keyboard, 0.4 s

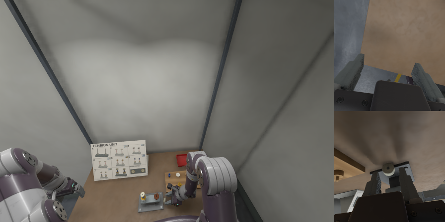R 6 921 290, -59 80 5, -11 -1 -99, 37. L -515 725 241, 0 100 0, 97 0 23, 94. Base. Camera 962, 0 56 83, 100 0 0

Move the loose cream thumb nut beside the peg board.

R> a14 f20 w2
